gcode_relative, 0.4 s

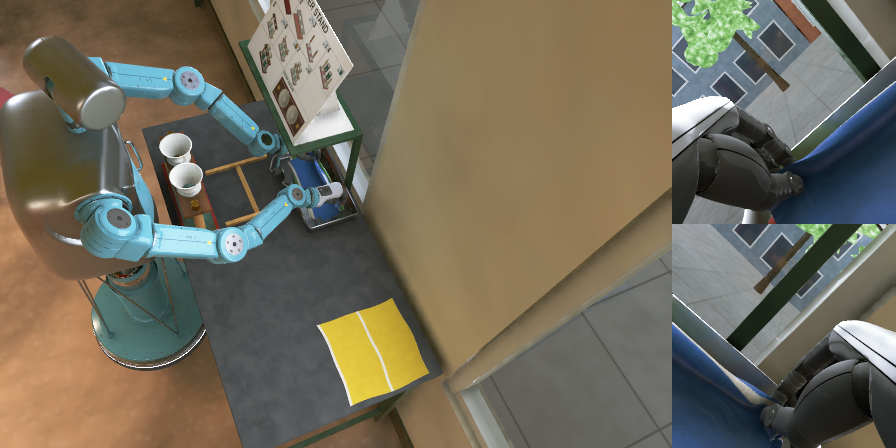R 707 -121 46, 43 0 -90, 90 0 43, 0, tips 17 39 123, 17 53 124, 4 45 125. L 688 67 45, 42 0 -91, -91 0 -42, 0, tips 16 -47 123, 21 -61 125, 4 -59 125. Base. Camera 197 -916 1500, 28 42 -86, 92 -39 10

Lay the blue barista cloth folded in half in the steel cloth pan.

T1 G91 G1 X1.4 Y0.0 Z-2.4
T2 G91 G1 X1.1 Y0.3 Z-2.0
